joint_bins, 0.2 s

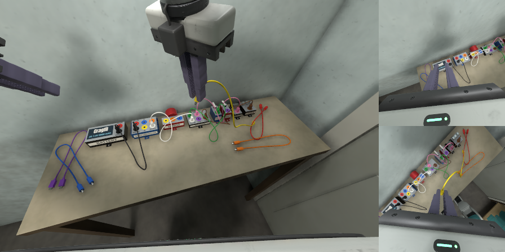R joints 124 12 -93 92 112 -100 121, 417 -32 1139, 16 -15 -98, -67 -74 1, 11. L joints 131 76 -91 132 94 -92 56, 413 300 1162, 57 0 -82, 0 -100 -1, 21. Torso joints 374. Base. Head -2 50. Camera 147 -3 1339, 65 -3 -76, -4 -100 0

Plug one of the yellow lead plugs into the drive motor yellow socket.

129 104 122 142 109 140 134 0 128 127 128 128 128 128 128 41 128 128 128 128 128 128
